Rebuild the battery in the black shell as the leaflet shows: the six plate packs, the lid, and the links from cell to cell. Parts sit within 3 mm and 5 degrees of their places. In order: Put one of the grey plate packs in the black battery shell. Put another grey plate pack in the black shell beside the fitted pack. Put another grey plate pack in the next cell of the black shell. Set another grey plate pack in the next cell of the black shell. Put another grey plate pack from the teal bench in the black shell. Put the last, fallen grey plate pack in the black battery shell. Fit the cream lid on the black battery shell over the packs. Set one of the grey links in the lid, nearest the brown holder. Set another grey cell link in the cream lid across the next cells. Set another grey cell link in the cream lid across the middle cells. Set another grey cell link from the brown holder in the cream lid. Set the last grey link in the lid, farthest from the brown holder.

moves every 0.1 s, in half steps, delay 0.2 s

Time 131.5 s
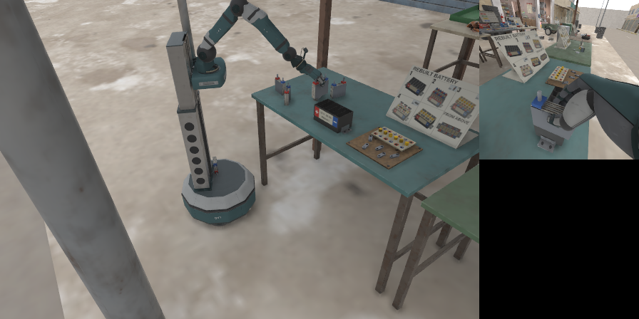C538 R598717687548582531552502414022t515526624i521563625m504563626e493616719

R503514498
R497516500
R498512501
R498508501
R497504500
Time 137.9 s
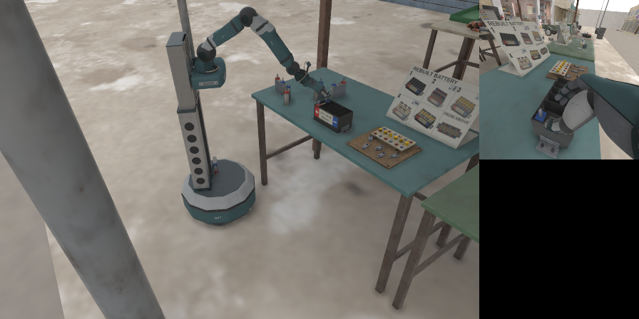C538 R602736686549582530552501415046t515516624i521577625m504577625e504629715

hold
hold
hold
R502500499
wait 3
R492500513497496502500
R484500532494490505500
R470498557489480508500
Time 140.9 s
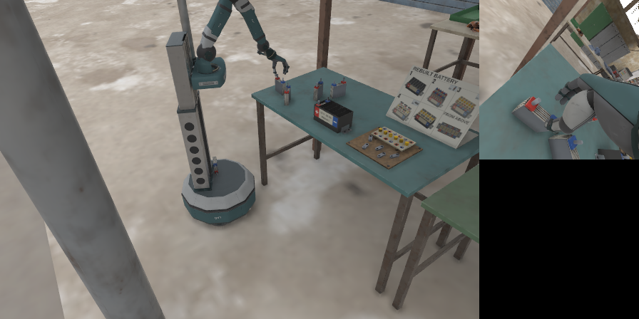C538 R550739778503600493591500541045t515516624i521577625m504577625e484608754

hold
R501510502
R501520502
R500532503
R498544501
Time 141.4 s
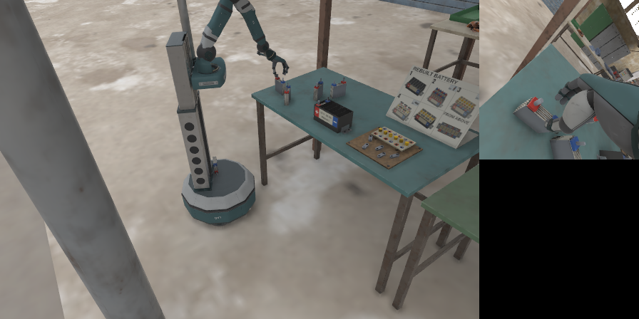C538 R550740779504600493591500541045t515516624i521577625m504577625e485609754

R500548500
R502544499
R500534500
R498524501
R500512500
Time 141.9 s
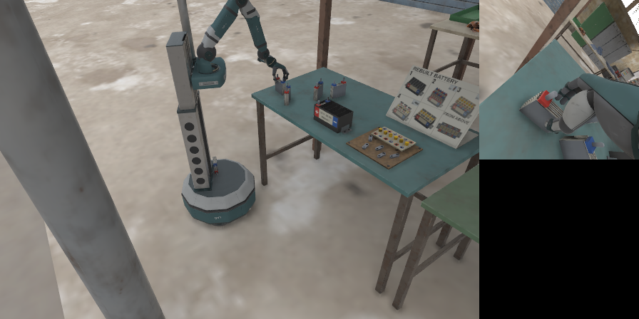C538 R550753779503600493591500541045t515516624i521577625m504577625e495617758

hold
R500500500
hold
Rt500505500i500495500m500495500
hold
Rt500505500i500495500m500495500
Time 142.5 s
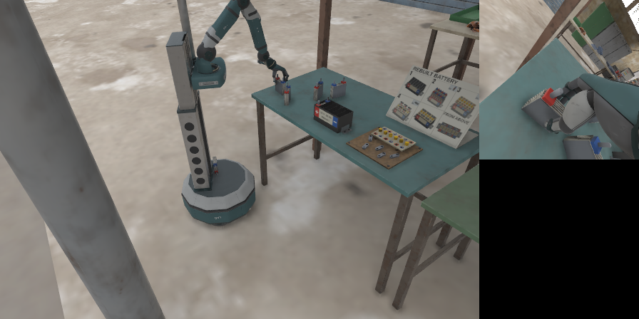C538 R550754779504600493591500541045t515517624i521577625m504577625e496618758

Rt500504500i500495500m500495500
Rt500503500i500495500m500495500
Rt500504500i500495500m500495500
Rt500504500i500495500m500495500
Rt500504500i500495500m500495500
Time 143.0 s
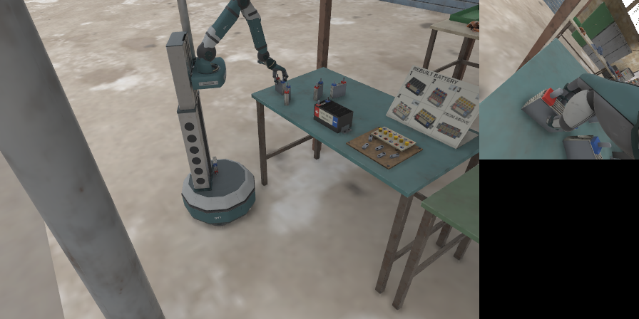C538 R550754779504600493591500541029t515523624i521568625m504568625e496618758

Rt500499500i500499500m499500500
Rt501510498i500494498m500497499
Rt502521494i500487496m500494497
Rt503528490i499482493m501491496
hold
R502498499504506502500t503527490i499481493m501490496
R500498497511516505500
R502498496519528506500
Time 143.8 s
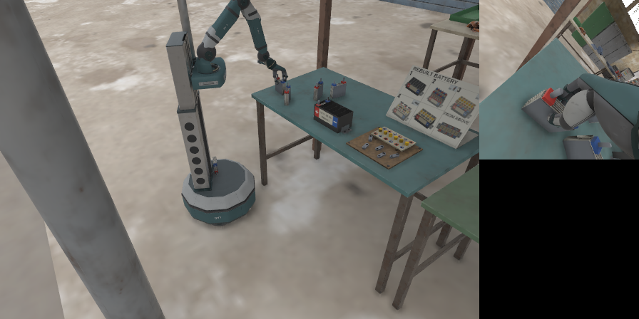C538 R550754779503600493591500541022t515528624i520564625m504565625e496618758

R502498493526538508500
R502498493529544506500
R501498492532544504500
R499500491533542501500
R498500494533542498500
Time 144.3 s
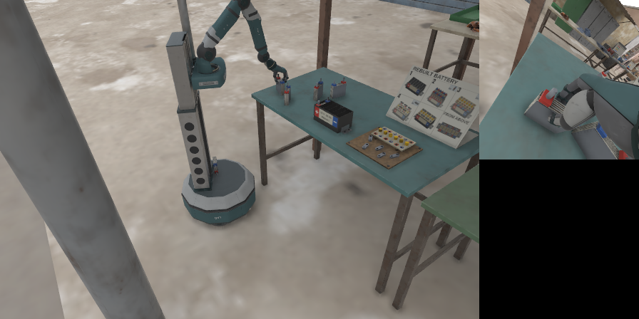C538 R550754779499599512599500514022t514527624i520564625m505565625e497619757

R497500492535540497500
R497500492535538494500
R495502494537536490500
R495502494536532488500t507528490i500483494
R496502495527522490500
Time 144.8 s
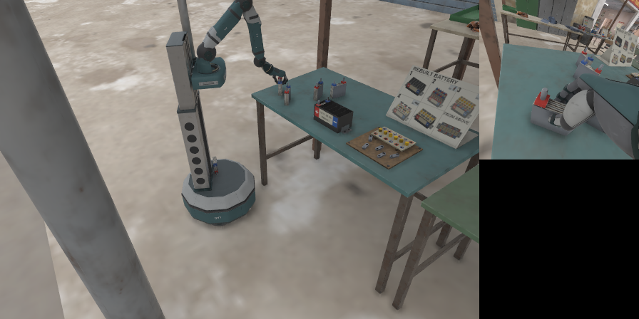C538 R550754778511590541597500475022t513527624i520563625m505565625e500622756

R498502497520514493500
hold
hold
hold
Rt504515496i499491497m499494498
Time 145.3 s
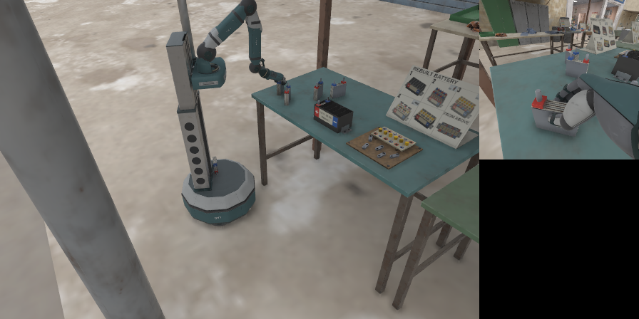C538 R550754778527578557590500457022t513527624i521563625m505565625e505627757

Rt499500500i500499500m500499500
Rt500498500i500502500m500502500
R499500498500500500500t500496500i500504500m501504500
R500498500496498501500t501491500i500511500m500510500
R500496500491494504500t502490500i500512500m500511500
R502494499485488506500t502494500i500508500m499506500
R503494500480486507500
